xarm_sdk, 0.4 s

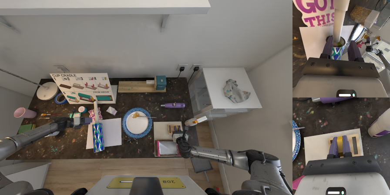R 267 -234 75, 77 2 -64, 2 -100 0, 11. L 321 445 89, 19 -71 -67, 18 -65 74, 43. Base. Head 0 69. Camera 216 0 865, 36 0 -93, 0 -100 0
right.set_servo_cartesian([267.5, -234.5, 75.4, -179.8, -50.1, 0.9])
right.set_gripper_position(103)
left.set_servo_cartesian([321.1, 444.6, 88.7, 132.3, 0.1, 15.3])
left.set_gripper_position(386)
base.move(0.0, 0.0, 0.0)
head.move(0.0, 68.7)

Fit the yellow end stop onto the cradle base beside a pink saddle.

right.set_servo_cartesian([267.2, -234.3, 89.7, -179.9, -50.1, 1.0])
right.set_gripper_position(3)
left.set_servo_cartesian([320.8, 444.9, 88.9, 132.3, 0.0, 15.2])
